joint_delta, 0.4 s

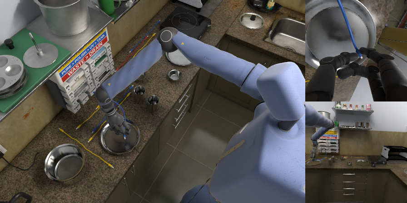R joints 92 7 -123 76 -61 32 -30, 735 66 74, -38 9 -92, -91 -21 36, 0, tips 0 -6 167, 15 18 178, -15 -25 119. Torso joints 859. Base. Camera 200 567 1502, 30 -47 -83, -84 -54 0

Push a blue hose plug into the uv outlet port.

R501604585571523417718500t500516489i500477490m500500500 T503
